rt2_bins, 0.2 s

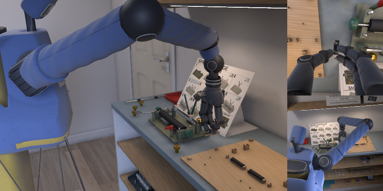R 755 -319 73, -1 1 -100, -20 98 1, 7, tips 0 -16 176, 15 14 178, -15 14 178. Base. Camera 323 -1454 597, 13 94 -30, 99 -15 -5

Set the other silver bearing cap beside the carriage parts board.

0 128 127 108 128 128 128 255 128 128 128 128 128 128 128 128 128 128 128 128
